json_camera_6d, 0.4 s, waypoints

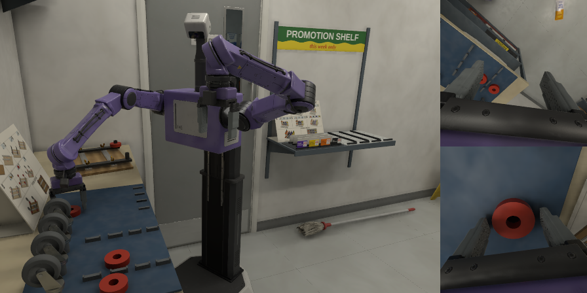R -535 221 1090, -2 96 27, -83 14 -55, 83. L -8 -44 859, -2 96 27, 79 18 -58, 94. Base. Camera 550, 2 -96 -27
{"right": {"position": [-0.535, 0.221, 1.090], "rotation": [0.563, 0.235, -0.792, -0.826, 0.142, -0.545], "gripper": 0.083}, "left": {"position": [-0.008, -0.044, 0.859], "rotation": [0.609, -0.207, 0.766, 0.793, 0.180, -0.582], "gripper": 0.094}, "base": [0.000, 0.000, 0.000]}

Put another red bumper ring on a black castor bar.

{"right": {"position": [-0.535, 0.229, 1.093], "rotation": [0.563, 0.235, -0.792, -0.826, 0.142, -0.545], "gripper": 0.083}, "left": {"position": [-0.008, -0.044, 0.859], "rotation": [0.609, -0.205, 0.766, 0.793, 0.180, -0.582], "gripper": 0.094}, "base": [0.000, 0.000, 0.000]}
